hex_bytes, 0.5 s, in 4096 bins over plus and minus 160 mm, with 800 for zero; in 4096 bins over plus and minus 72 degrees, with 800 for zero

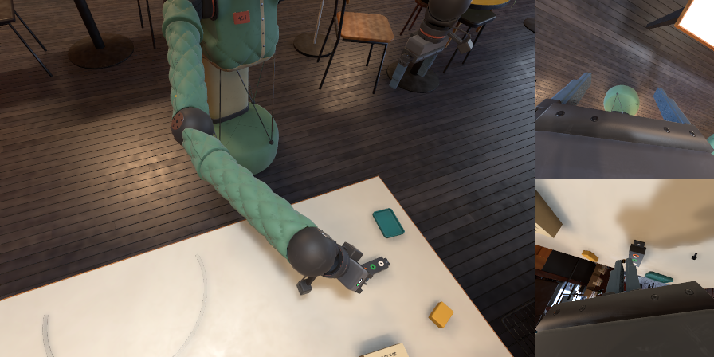R 254 651 198, 70 71 3, -48 44 76, 6. L 432 483 709, 0 100 0, -84 0 -54, 110. Camera 706, 5 82 57, 100 -6 0

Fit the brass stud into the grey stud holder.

5C37E08D76B89BD412FFF8047FE804800800800000
